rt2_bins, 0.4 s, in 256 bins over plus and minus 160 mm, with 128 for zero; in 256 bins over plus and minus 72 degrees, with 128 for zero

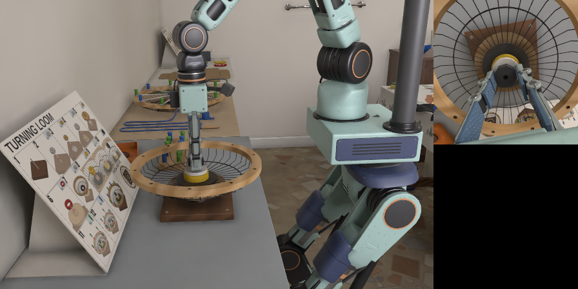R 428 177 123, 1 0 -100, -9 100 0, 38. Base. Camera 384 1102 487, -1 -94 -34, -100 2 -3

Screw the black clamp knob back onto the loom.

0 128 128 128 129 128 40 204 128 128 128
